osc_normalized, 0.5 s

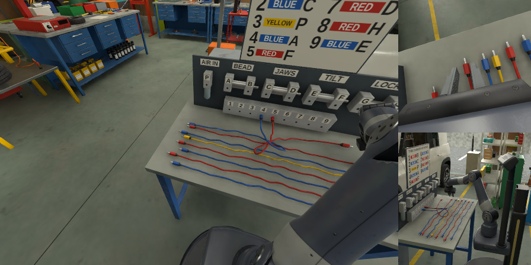R 512 -367 55, -1 -57 -82, -100 0 1, 27. Base. Camera 18 176 531, 66 20 -73, 29 -96 0

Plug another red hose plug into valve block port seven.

[-0.005, -0.021, -0.038, 0.000, 0.000, 0.000, 0.52, 0.000, 0.000, 0.000]
